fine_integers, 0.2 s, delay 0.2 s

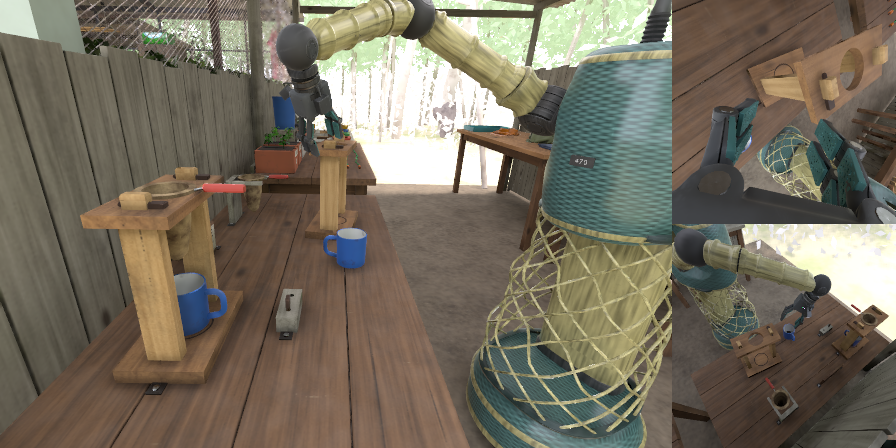R 826 -283 1075, -39 -33 -86, -86 -19 47, 71. Base. Camera 1170 537 1187, -40 -84 -36, -91 42 2
82576,-28307,107520,20870,-15663,-1588,7145,0,0,0

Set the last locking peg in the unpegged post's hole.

84121,-26041,106390,21576,-11873,-1960,6643,2,0,3
